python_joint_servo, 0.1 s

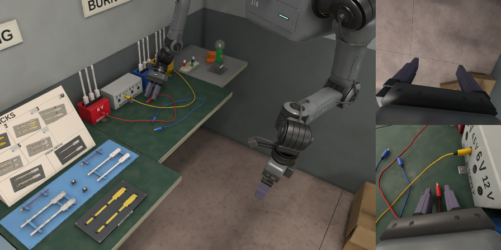R joints 11 68 -90 67 27 21 -113, 292 -516 824, 57 34 -74, 51 -86 0, 32. L joints -27 -8 10 129 37 -100 68, 261 299 987, 9 -13 -99, -89 -46 -2, 94. Torso joints 630. Base. Camera 778 721 1719, -38 -67 -63, -88 48 2
right.servo_j([0.199, 1.183, -1.578, 1.162, 0.468, 0.367, -1.973])
right.gripper.move(0.032)
left.servo_j([-0.470, -0.142, 0.172, 2.254, 0.646, -1.738, 1.187])
left.gripper.move(0.094)
torso.move(0.630)
base.move(0.000, 0.000, 0.000)

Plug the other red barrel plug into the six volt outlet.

right.servo_j([0.201, 1.166, -1.576, 1.143, 0.463, 0.366, -1.974])
